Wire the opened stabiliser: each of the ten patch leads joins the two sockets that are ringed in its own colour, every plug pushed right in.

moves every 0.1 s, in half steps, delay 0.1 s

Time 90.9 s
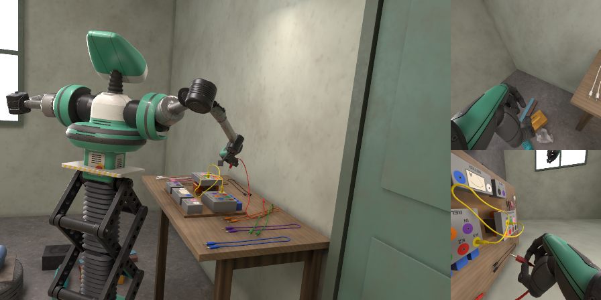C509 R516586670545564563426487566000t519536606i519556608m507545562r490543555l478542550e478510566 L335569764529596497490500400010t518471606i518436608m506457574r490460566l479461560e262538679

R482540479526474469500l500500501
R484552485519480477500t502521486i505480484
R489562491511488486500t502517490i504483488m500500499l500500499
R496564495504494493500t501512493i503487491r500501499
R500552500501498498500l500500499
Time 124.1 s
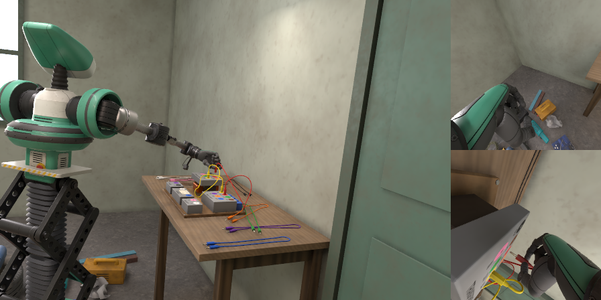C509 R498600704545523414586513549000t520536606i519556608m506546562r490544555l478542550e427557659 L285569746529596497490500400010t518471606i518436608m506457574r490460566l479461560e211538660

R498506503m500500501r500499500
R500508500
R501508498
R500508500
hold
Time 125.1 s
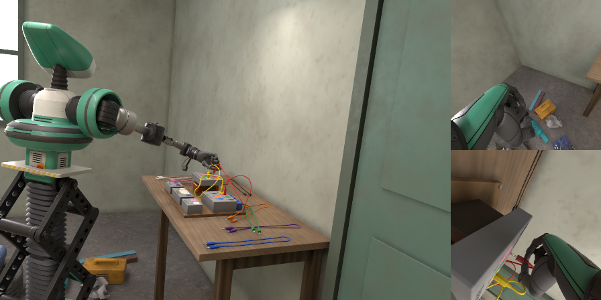C509 R497602705545523414586513549000t518535606i519556608m506546562r490543556l478542551e422558662 L285569746529596497490500400010t518471606i518436608m506457574r490460566l479461560e211538660

Rt504523485i505479483
hold
hold
hold
R501504498
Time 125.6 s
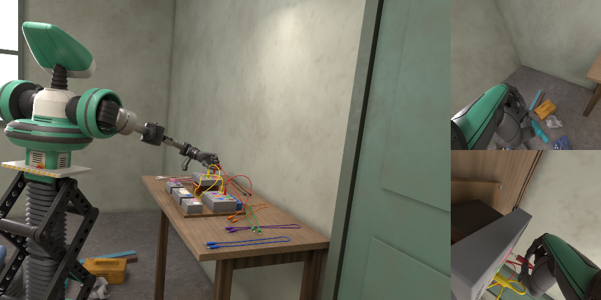C509 R497602705545523414586513549000t519536606i519556608m506546562r490543556l478542551e422558662 L284569746529596497490500400010t518471606i518436608m506457574r490460566l479461560e211538660

R501506498
hold
hold
hold
R500496500
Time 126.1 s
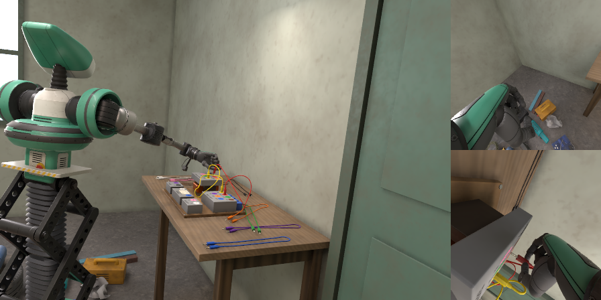C509 R497602705545523414586513549000t518536606i519556608m506546562r490543556l478542551e422558662 L284569746529596497490500400010t518471606i518436608m506457574r490460566l479461560e211538660

R500488500
R501486498
R501490498t502519487i505482486r500500499
R504494498t501515490i504485489m500500499r500501498l500500499
R507498497t500511494i502489493
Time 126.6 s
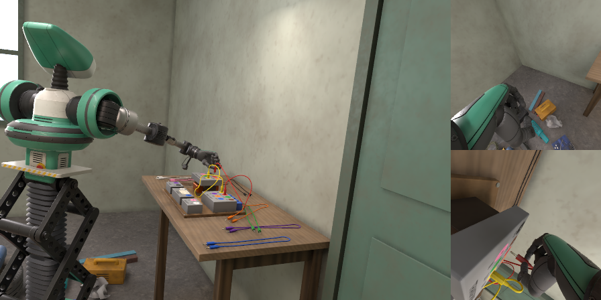C509 R498600705545523414586513549000t520536606i519556608m506546562r490543556l478542551e426557660 L285569746529596497490500400010t518471606i518436608m506457574r490460566l479461560e211538660

R506502499t500510494i502490493r500500499
R503506499
R501508498i498489492m500499501r500500501l500500501
R498508499
R500506500
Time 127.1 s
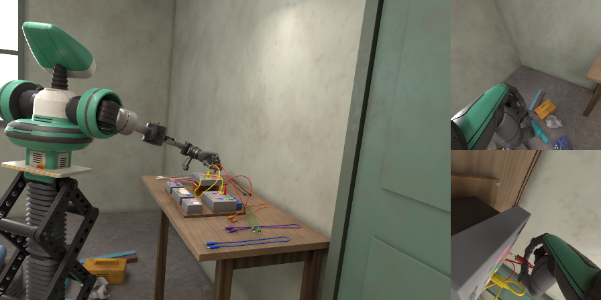C509 R499601704545523414586513549000t519536606i522556608m506545562r490544555l478542550e424558661 L285569746529596497490500400010t518471606i518436608m506457574r490460566l479461560e211538660

R500504500
R500502500
hold
hold
R500488500
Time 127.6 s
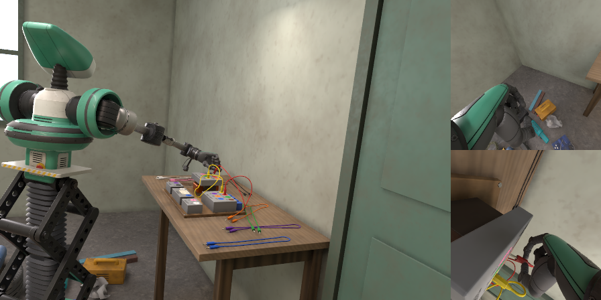C509 R499602704545522414586513549000t519535606i523556608m506545562r490544555l478542551e422558662 L285569746529596497490500400010t518471606i518436608m506457574r490460566l479461560e211538660

R500474500
R501464498
R499466497
R498478499
Rt502511495
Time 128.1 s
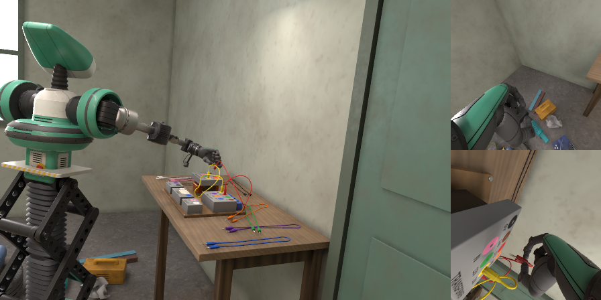C509 R499595704546523414586513549000t519535606i523556608m506545562r490544555l478542551e430556658 L285569746529596497490500400010t518471606i518436608m506457574r490460566l479461560e211538660

hold
hold
hold
hold
hold
R498512499515500495500
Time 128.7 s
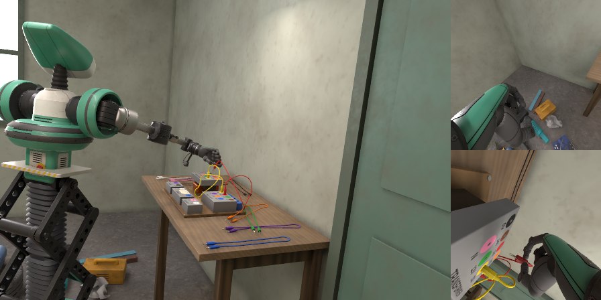C509 R499595704545523414586513549000t519535606i523556608m506545562r490544555l478542551e430555657 L285569746529596497490500400010t518471606i518436608m506457574r490460566l479461560e211538660

R497524498524500492500e526502474
R498526496520500494500t503511494i498489492
R499520497
hold
hold
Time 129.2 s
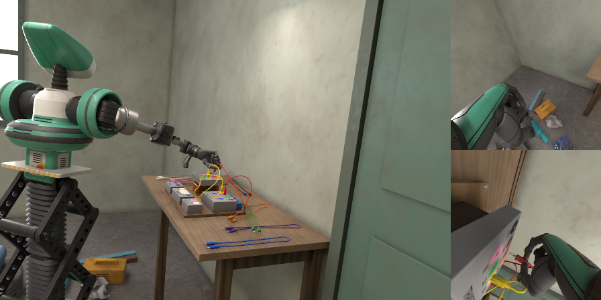C509 R498600704546532417587503550000t520535606i521556608m506545562r490544555l478542551e434556654 L285569746529596497490500400010t518471606i518436608m506457574r490460566l479461560e211538660

Ri500490493
hold
hold
Ri502491495
hold
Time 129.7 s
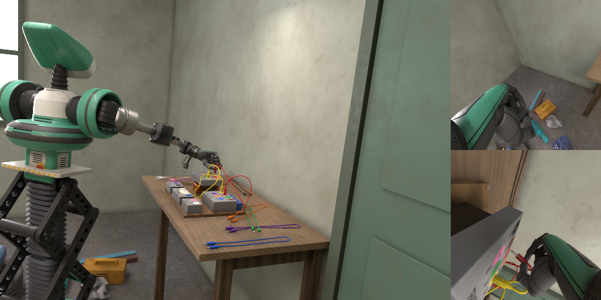C509 R498600704546532417587503550000t521535606i519556607m506545562r490544555l478542551e434557654 L285569746529596497490500400010t518471606i518436608m506457574r490460566l479461560e211538660

hold
Ri500490493
hold
hold
Ri502491494
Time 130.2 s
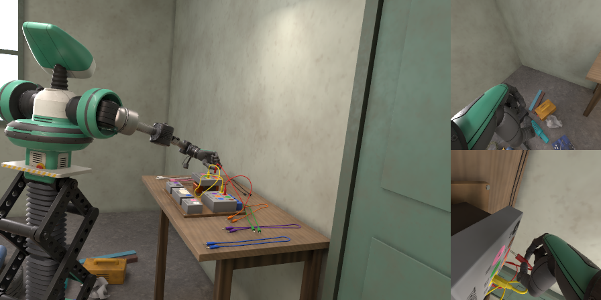C509 R498600704546532417587503550000t521535606i519556607m506545562r490544555l478542551e434557654 L285569746529596497490500400010t518471606i518436608m506457574r490460566l479461560e211538660

hold
R500500500489500502500
R499502502477500507500
R498502503470500510500
R497498501473500509500t500514492i502487492e419504553
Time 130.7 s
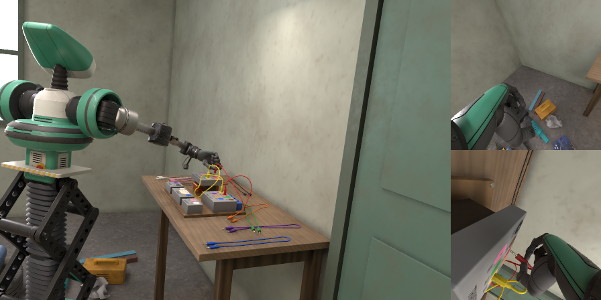C509 R498600704546526415587509549000t521535606i520556607m506545562r490544555l478542551e430557657 L285569746529596497490500400010t518471606i518436608m506457574r490460566l479461560e211538660

R498496499484500506500t500517490i502485490
Rt500519488i503483489
Rt500517490i503485491
Rt500513493i502489494m500501499r500500499
R500500500t500511493i502491494m500501500
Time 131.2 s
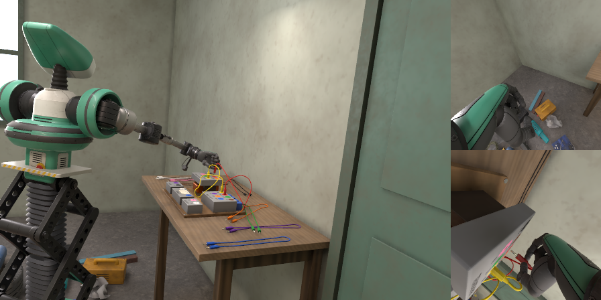C509 R498600704545517412586519547000t521535606i519556607m506545562r490544555l478542551e419558664 L285569746529596497490500400010t518471606i518436608m506457574r490460566l479461560e211538660

Rt500511494i501490494
Ri500490493m500500501r500500501
hold
R500500500
hold
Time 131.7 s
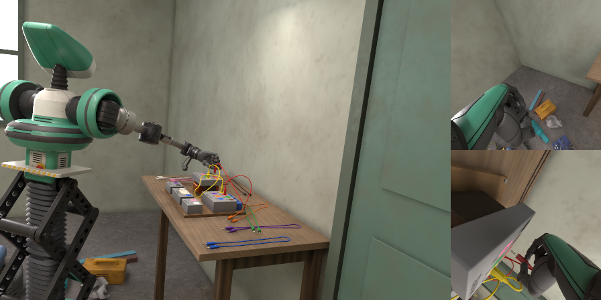C509 R498600704545517412586519547000t520535606i519556608m506546562r490544556l478542551e419558664 L285569746529596497490500400010t518471606i518436608m506457574r490460566l479461560e211538660

hold
Re517500487
R498500496 B501500500
R498500492 B503500501
R499500490 B504499501
